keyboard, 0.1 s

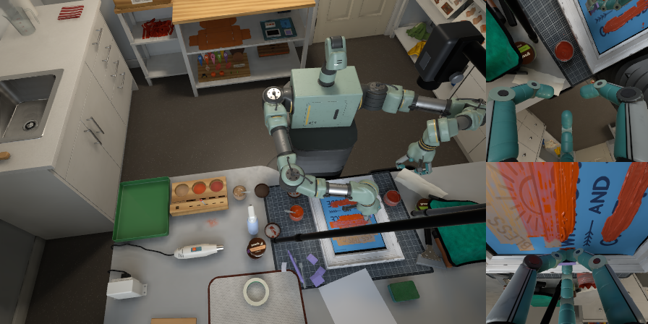R 476 1233 494, 34 94 3, 38 -17 91, 1, tips 0 -8 146, 6 1 146, -10 6 147. L 615 1060 620, 0 100 0, -100 0 -10, 44, tips 0 30 133, 26 -15 133, -26 -15 133. Base. Camera 1280, -6 84 53, 100 7 0

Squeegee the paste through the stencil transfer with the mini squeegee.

R> a2 r1 x1 L> a1
